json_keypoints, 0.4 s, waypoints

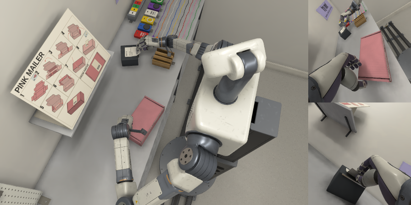R 558 -470 861, 71 32 -62, 57 26 78, 0, tips 15 42 123, 21 53 125, 4 53 124, -12 51 121, -27 53 109. L 407 66 902, -3 9 -100, -28 96 9, 51, tips 15 -14 124, 21 -80 126, 4 -79 125, -13 -81 122, -28 -83 109. Base. Camera 163 412 2122, 13 -40 -91, -94 -33 1
{"right": {"points": [472.1, -509.3, 935.6, 552.1, -473.0, 853.2, 563.4, -467.9, 868.9], "thumb": [15.5, 41.5, 122.9], "index": [21.3, 52.9, 124.6], "middle": [3.6, 52.8, 124.4], "ring": [-11.9, 50.8, 120.9], "little": [-27.1, 52.8, 109.2]}, "left": {"points": [410.5, 55.2, 1021.6, 397.6, 99.5, 905.4, 417.1, 32.0, 898.9], "thumb": [15.0, -14.0, 124.5], "index": [20.8, -79.7, 125.6], "middle": [4.2, -79.4, 125.1], "ring": [-12.8, -80.8, 121.7], "little": [-27.7, -82.6, 109.3]}, "base": [0.0, 0.0, 0.000]}

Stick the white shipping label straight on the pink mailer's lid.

{"right": {"points": [489.7, -500.8, 990.8, 569.7, -464.5, 908.5, 581.0, -459.4, 924.1], "thumb": [16.5, 50.0, 120.0], "index": [20.1, 47.0, 121.6], "middle": [4.6, 48.8, 122.5], "ring": [-12.9, 50.8, 120.9], "little": [-27.1, 51.8, 109.2]}, "left": {"points": [410.2, 55.5, 1021.9, 397.4, 99.7, 905.6, 416.8, 32.4, 899.1], "thumb": [15.2, -14.1, 124.5], "index": [20.8, -79.5, 125.6], "middle": [4.2, -79.2, 125.6], "ring": [-12.8, -80.6, 121.7], "little": [-27.9, -82.1, 109.0]}}
